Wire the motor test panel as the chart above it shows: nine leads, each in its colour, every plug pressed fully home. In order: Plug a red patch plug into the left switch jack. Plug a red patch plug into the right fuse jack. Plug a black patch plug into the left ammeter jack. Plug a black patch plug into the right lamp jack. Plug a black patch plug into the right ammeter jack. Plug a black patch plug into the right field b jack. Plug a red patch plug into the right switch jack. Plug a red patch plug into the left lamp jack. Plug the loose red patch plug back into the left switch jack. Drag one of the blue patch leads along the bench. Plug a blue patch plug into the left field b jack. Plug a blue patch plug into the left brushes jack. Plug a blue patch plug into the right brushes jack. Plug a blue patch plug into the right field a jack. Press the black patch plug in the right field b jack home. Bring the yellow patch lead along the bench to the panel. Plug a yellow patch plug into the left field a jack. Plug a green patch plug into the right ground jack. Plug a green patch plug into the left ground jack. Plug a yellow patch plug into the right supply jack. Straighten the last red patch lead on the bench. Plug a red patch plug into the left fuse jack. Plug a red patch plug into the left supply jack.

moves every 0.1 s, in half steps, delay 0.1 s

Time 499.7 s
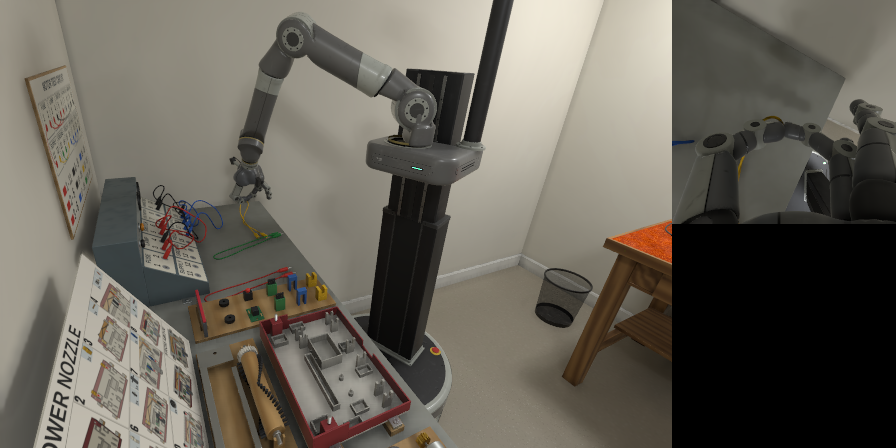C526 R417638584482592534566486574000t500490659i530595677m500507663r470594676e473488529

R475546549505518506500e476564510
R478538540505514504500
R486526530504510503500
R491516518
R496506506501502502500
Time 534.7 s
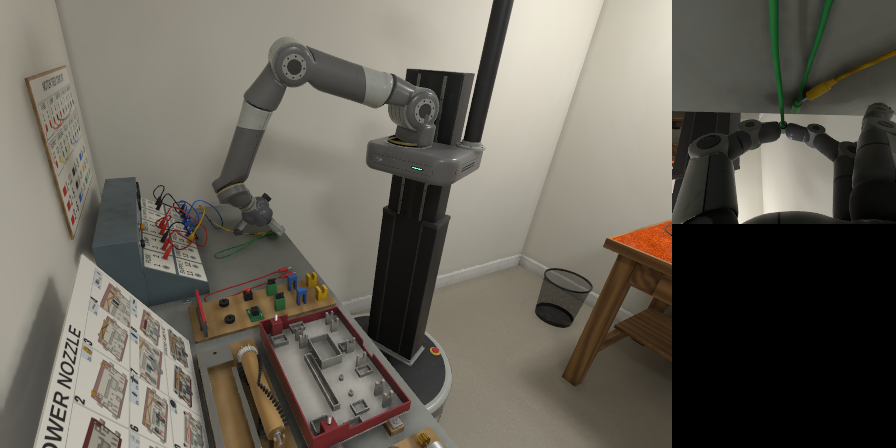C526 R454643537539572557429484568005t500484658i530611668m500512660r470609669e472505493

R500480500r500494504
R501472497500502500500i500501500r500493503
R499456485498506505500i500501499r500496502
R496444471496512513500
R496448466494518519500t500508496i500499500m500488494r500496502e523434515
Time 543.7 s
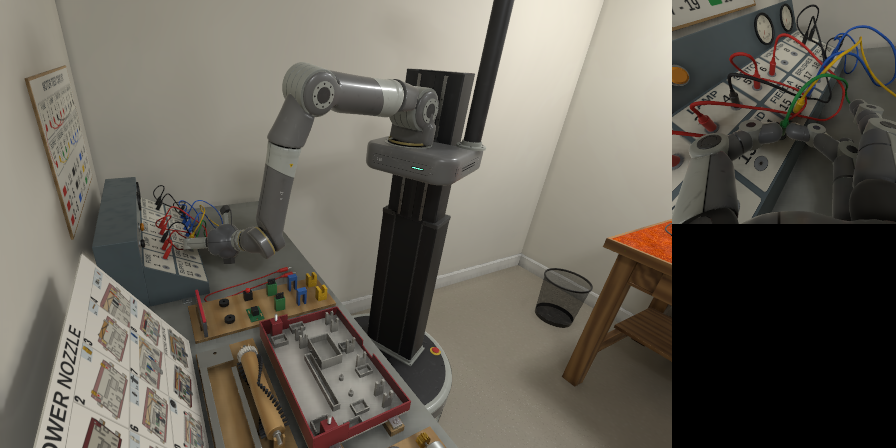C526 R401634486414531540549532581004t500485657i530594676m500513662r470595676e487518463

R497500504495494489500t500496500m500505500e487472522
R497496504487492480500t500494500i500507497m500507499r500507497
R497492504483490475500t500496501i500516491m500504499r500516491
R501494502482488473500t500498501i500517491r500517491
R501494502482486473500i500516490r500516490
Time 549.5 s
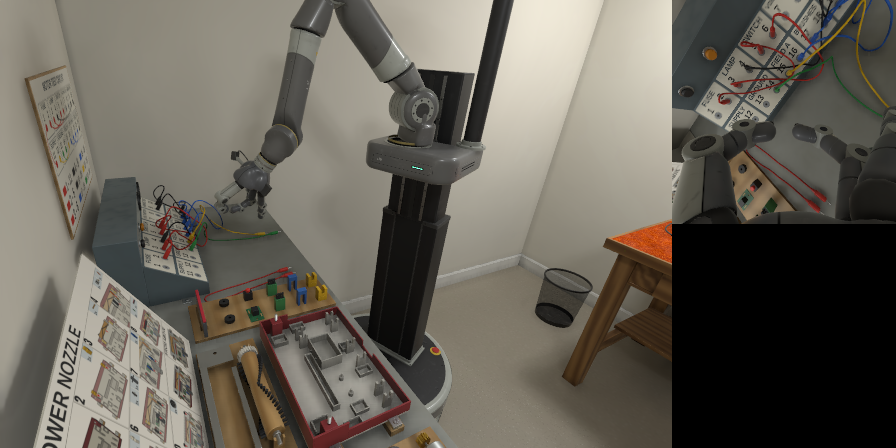C526 R428607491442581494540535585019t500478658i530624657m500520660r470625657e497458511

R525474553500474482500e534474584
R523480553502474481500e529482579
R522488556505472479500
R519496560508472480500
R518502556511472481500
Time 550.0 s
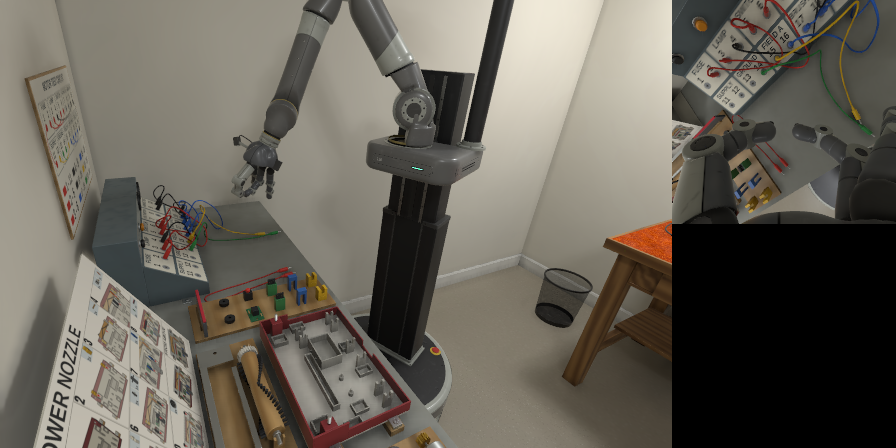C526 R436600505460590483523528593019t500478658i530624657m500520660r470625657e506451534

R518508549515472481500
R516512544516474483500
R514516540518476482500
R514520540520476481500
R511522535520476481500
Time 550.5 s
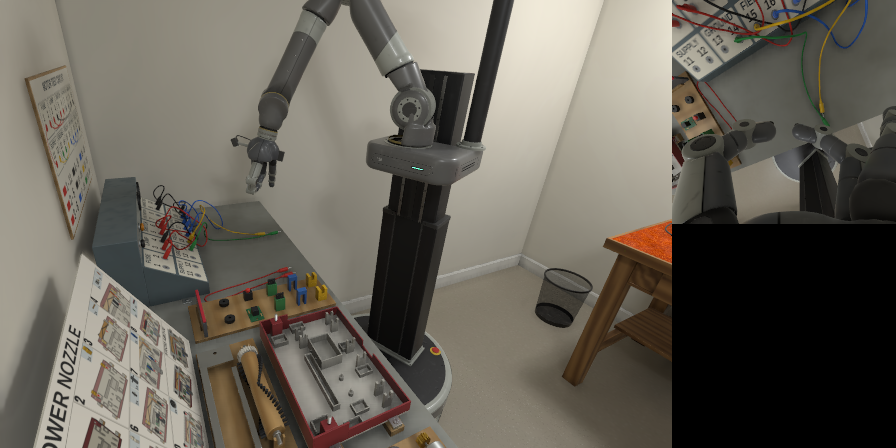C526 R441603519479597488502513599019t500478658i530624657m500520660r470625657e506452542

R510522533520478481500e472518490
R512524532520478481500
R509526531520478481500
R507530528521478480500
R508530525521478480500
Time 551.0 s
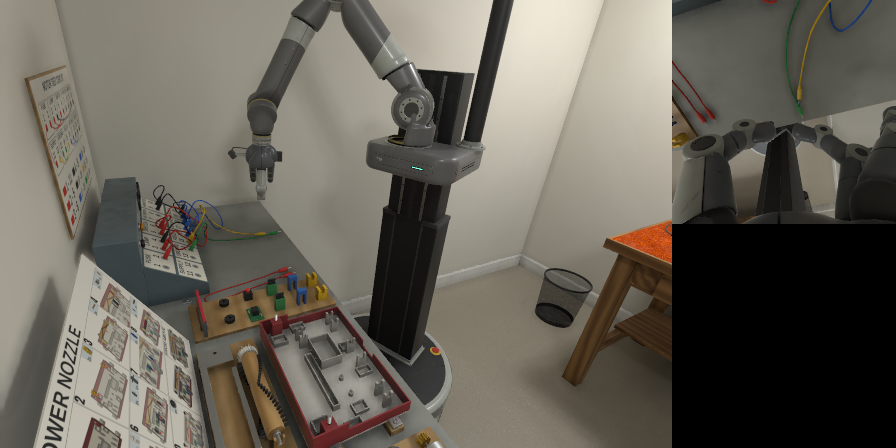C526 R444610529498600503480496598019t500478658i530624657m500520660r470625657e498457539

R508532525519478479500
R508534525519480479500
R507536523519480479500
R506538520519478479500
R505538518516480478500
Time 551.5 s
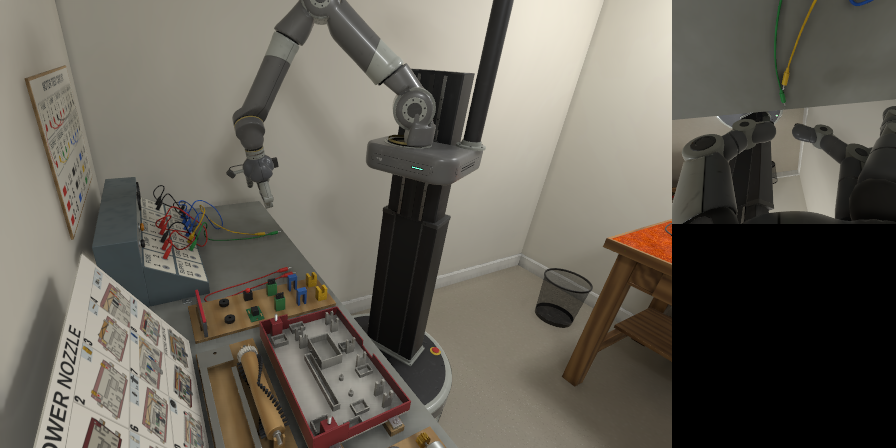C526 R447619536515596522459486590019t500478658i530624657m500520660r470625657e487467532

R504534516513484482500e465546484
R504530512511486486500
R504526507506490490500
R502522504504494494500
hold
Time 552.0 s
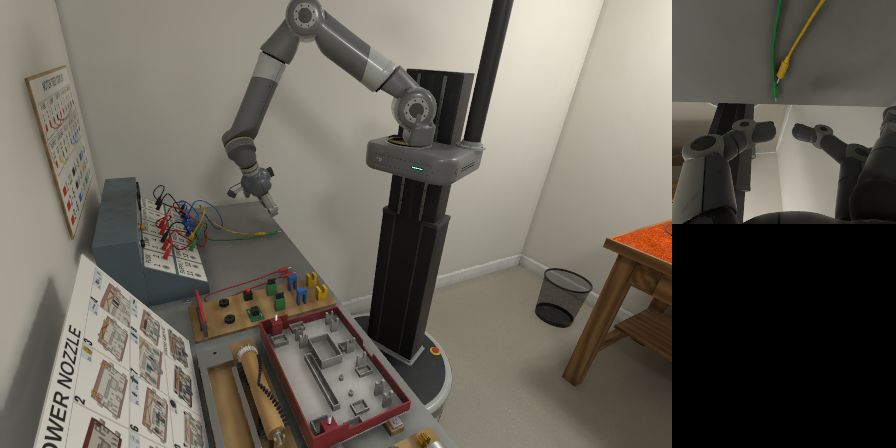C526 R448628541526590535444484581019t500478658i530624657m500520660r470625657e478479527

hold
hold
hold
R503522501507502492500
R505544502513502482500
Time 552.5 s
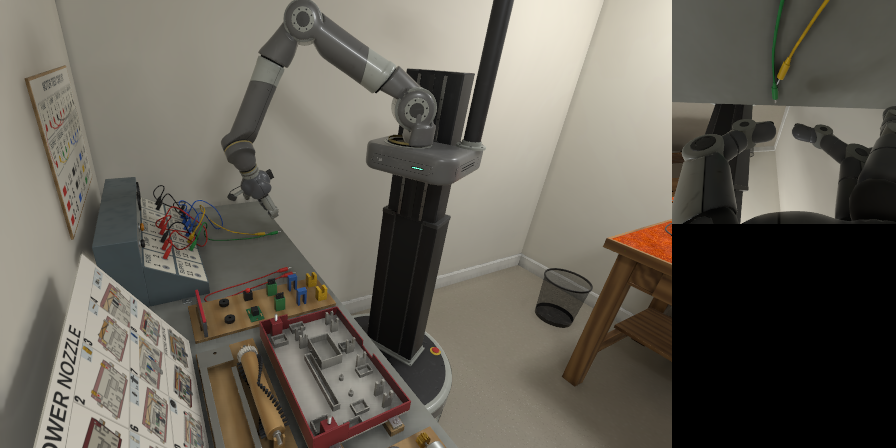C526 R448629541526589536443484580019t500478658i530624657m500520660r470625657e477481526

R503552501516502478500
R502550499516502478500
R505550502516502478500
R505548502515502481500
R502540499510502488500
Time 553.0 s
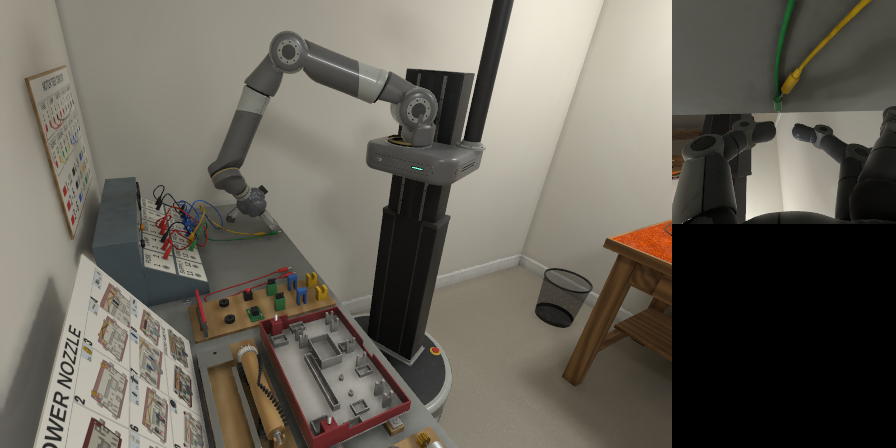C526 R450642542544577547442484580019t500478658i530624657m500520660r470625657e467503518

R502532499503500496500e492538497
R503524501e496518506
R503520501e497514504
R499514498
R497508499
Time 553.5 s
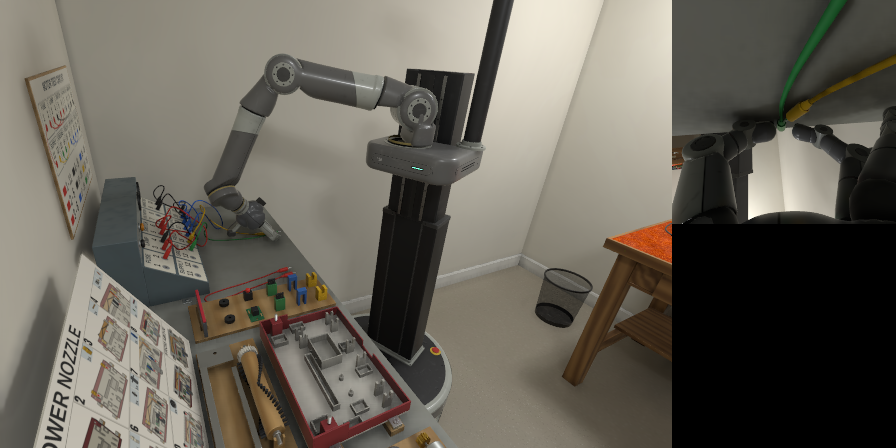C526 R451650542548572550441484579019t500478657i530624657m500520660r470625657e465514516

R497508499t500503501m500495500
hold
Rm500495500
Rt500503501m500495500
Rm500495500
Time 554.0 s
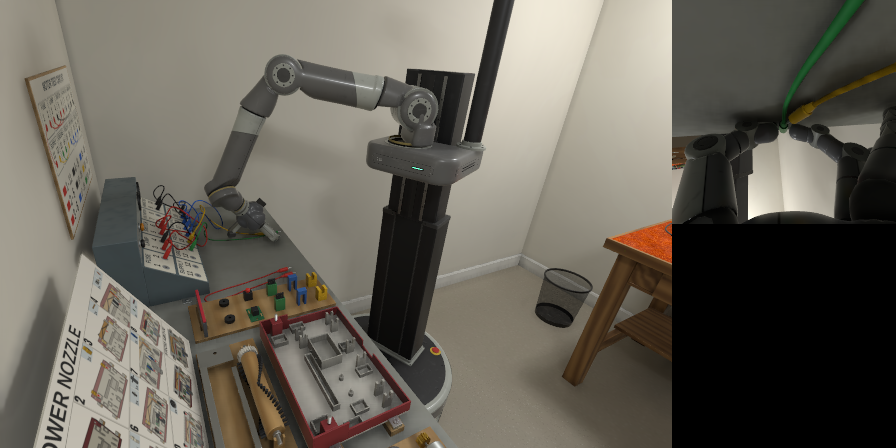C526 R451651541548573549441485579011t500481657i530624657m500516660r470625657e465514517

Rm500495500
Rt500503501m500495500
Rt500498501m500499500
Rt500500501i500498502m500497498r500498502
Rt500501500i500493506m500495497r500493506
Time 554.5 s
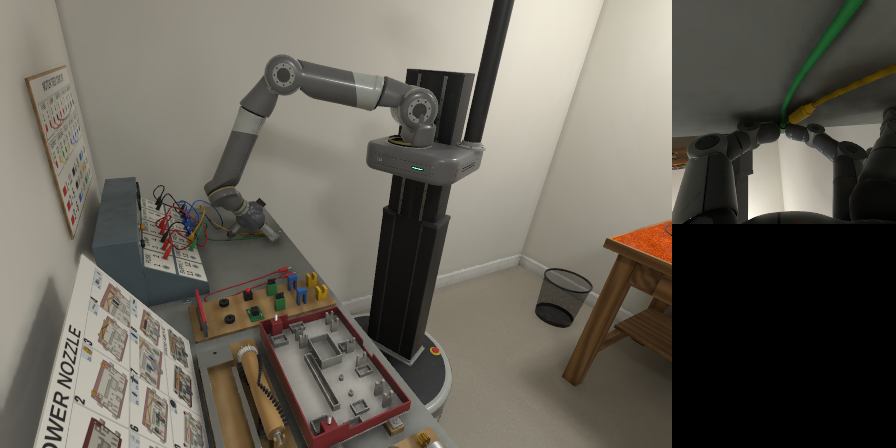C526 R451651541548573549441485579005t500483657i530624657m500511661r470625657e465514516

R497502504m500496497
R497494504t500502500i500492506m500495498r500493506
R499486503i500492506r500492506
R502480499t500503499i500492506m500496499r500492506
R502476499t500502499i500492505m500498499r500495504
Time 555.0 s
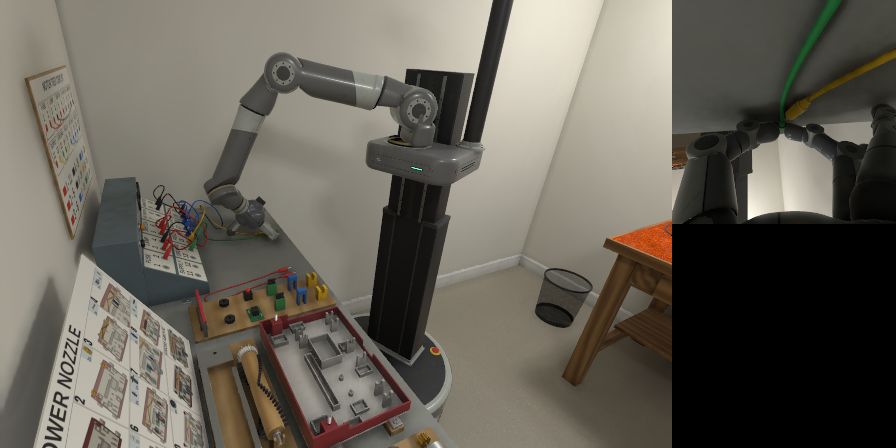C526 R450649542548573550441485579005t500482658i530614665m500510660r470615665e465513516

R500472500r500497502
R498476501i500498501r500499500
Ri500501499r500503498
Rt500503499i500502499m500497499r500501499
Rr500499500
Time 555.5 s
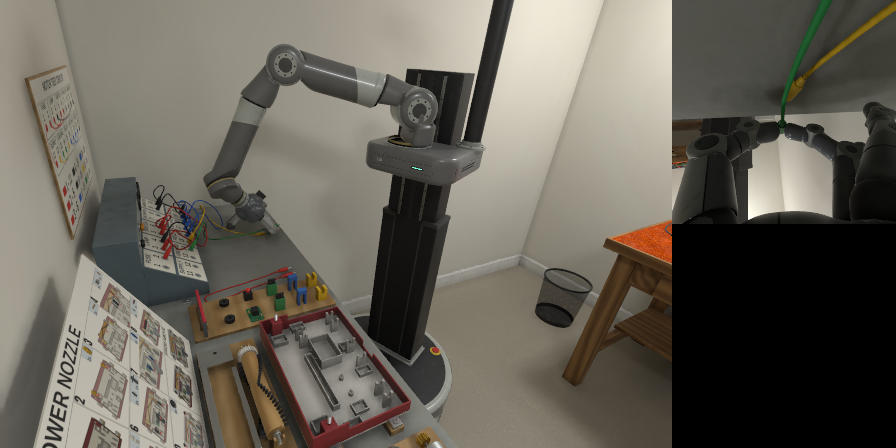C526 R451644542548573550441484579005t500483658i530608669m500510660r470613666e466508516

Rr500501499
Ri500501500r500499500
Rt500503498m500495497
R500498500t500505497i500498501m500492495r500495503
R500496500t500507496i500496503m500490494r500492505
R500492500i500494504r500492505
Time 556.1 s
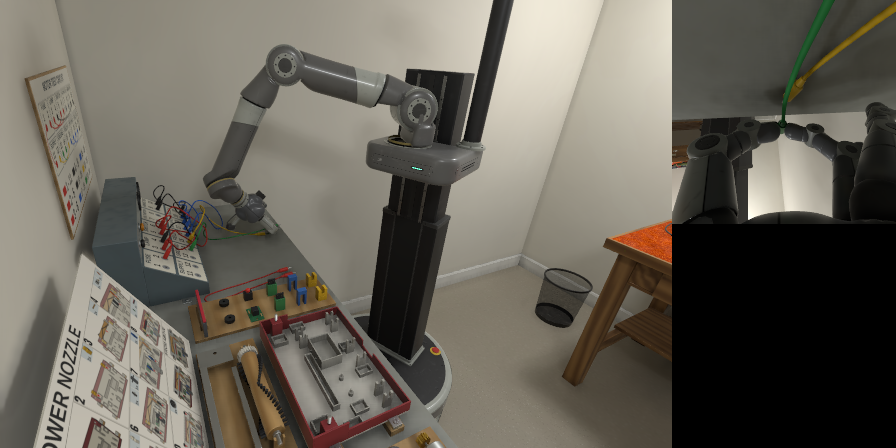C526 R450644542548572550441484579004t500483658i530610668m500511661r470610668e466508516

R500486500i500493504m500489494r500492505
R500480500i500496502r500492504
R501472497498502501500i500497502r500493503
R496458488495506507500i500496502r500495502e513452520
R491446478487512514500r500497502e521434532
